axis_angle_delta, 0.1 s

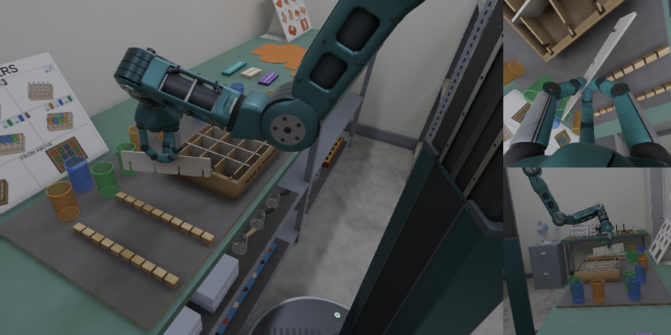R 464 -168 131, 2 -5 -100, 0 100 -5, 0, tips 0 -10 153, 7 4 152, -6 4 152. Base. Camera 259 427 569, 1 -79 -61, -100 -5 5

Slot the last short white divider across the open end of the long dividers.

position: -2.7 -2.0 0.0; rotation: -0.05 0.01 -1.00 13.6; gripper: 0.0; thumb: 0.0 1.5 -0.8; index: -1.2 -1.0 -0.9; middle: 1.4 -1.0 -1.0
